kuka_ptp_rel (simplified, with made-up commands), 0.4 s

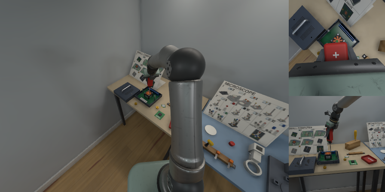R joints -4 29 1 92 -1 33 1, 680 46 238, 44 3 -90, 7 -100 0, 42. Torso joints 587. Head -5 46. Camera 13 144 740, 69 -6 -72, -8 -100 0

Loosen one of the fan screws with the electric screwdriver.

PTP_REL {A1 3.61, A2 3.40, A3 1.03, A4 -5.87, A5 1.21, A6 2.48, A7 -3.77}
GRIP(31.8)
